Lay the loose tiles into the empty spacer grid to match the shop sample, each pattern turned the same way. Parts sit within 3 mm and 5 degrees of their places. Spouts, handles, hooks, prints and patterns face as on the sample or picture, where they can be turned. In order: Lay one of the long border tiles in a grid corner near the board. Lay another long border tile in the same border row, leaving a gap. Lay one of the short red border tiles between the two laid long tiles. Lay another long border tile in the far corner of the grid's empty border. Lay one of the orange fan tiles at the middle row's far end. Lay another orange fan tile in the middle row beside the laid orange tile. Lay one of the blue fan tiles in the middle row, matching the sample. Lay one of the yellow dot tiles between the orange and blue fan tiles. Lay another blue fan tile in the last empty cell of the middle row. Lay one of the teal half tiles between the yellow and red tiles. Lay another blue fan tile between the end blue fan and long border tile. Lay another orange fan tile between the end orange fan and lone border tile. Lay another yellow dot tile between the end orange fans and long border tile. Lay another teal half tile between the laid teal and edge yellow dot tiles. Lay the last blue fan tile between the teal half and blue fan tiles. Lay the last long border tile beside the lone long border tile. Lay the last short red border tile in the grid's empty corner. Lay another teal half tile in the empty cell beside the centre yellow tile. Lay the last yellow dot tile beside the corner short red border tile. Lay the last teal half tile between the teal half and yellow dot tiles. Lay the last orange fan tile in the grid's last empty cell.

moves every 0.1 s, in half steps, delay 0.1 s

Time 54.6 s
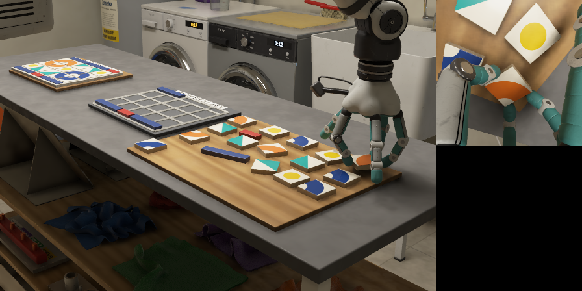C521 R567599500500600500597500524050t500467647i606466635m519527646r481527646l394465635e487476482

R473474521500494500500i500501500
R463476534500494500500i500501500l504502503
R453480541500494500500i498501501
R442486549500492500500
R434490556501492501500
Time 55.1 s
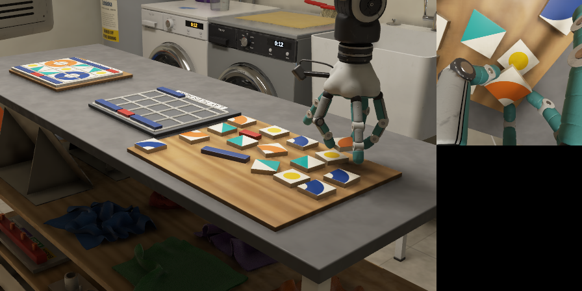C521 R559593508500600500596500529050t500467647i603467637m519527646r481527646l398467638e484466485

R430494563501492501500
R426496564500492500500
R424496566500492500500
R424496566500492500500
R424498566500492500500
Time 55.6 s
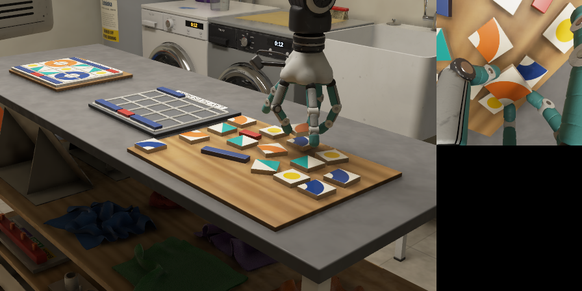C521 R540592525500600500593500536050t500467647i602467638m519527646r481527646l398467638e477456495

R423498567501494501500
R423498567501494501500
R424496566500492500500
R424498566500492500500
R424498569501492501500m500497500r500497500
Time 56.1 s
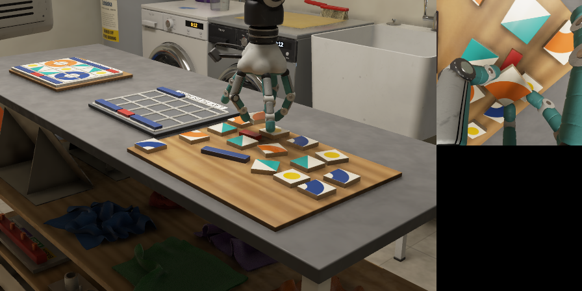C521 R520592543500600500591500542050t500467647i602467638m519527646r481527646l398467638e468451506

R424498569501492501500
R423498567500492500500
R424496566500492500500
R424496566501492501500
R424498566501494501500
